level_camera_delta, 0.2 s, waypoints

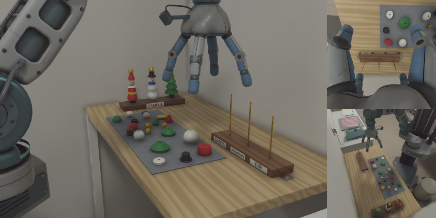R 92 157 743, 0 100 0, 36 0 93, 160, tips 0 -93 158, 93 0 158, 0 93 158, -93 0 158. Camera 370, -1 30 95, 100 2 0

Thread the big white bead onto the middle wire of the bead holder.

R498502511500500500490t500510500i489500500m500490500r511500500
